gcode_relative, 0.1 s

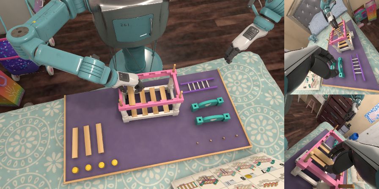R 545 -70 195, -3 1 -100, 5 100 1, 32, tips 15 23 124, 24 71 126, 7 70 125. L 513 346 263, 0 0 -100, -50 87 0, 26, tips 16 -27 124, 24 -67 125, 6 -67 126. Base. Camera 916 -65 876, -45 5 -89, 18 98 -3

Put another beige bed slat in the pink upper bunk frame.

T1 G91 G1 X1.4 Y-2.2 Z14.0 A0.0 B0.0 C0.0 S33.7
T2 G91 G1 X0.0 Y0.0 Z0.0 A0.0 B0.0 C0.0 S25.6
